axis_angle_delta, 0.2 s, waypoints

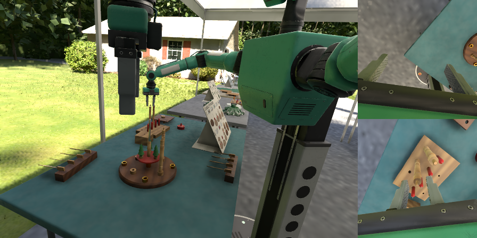R 534 -665 189, 0 0 -100, -98 -21 0, 34. L 589 368 450, 0 0 -100, 0 -100 0, 110. Base. Camera 564 685 515, -17 -94 -30, -98 15 8

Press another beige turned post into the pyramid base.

right position: 0.0 0.0 -1.9; rotation: 0.03 -0.90 -0.44 0.4
left position: 0.0 0.0 0.0; rotation: 0.04 -1.00 0.00 0.1
base: 0.0 0.0 0.0
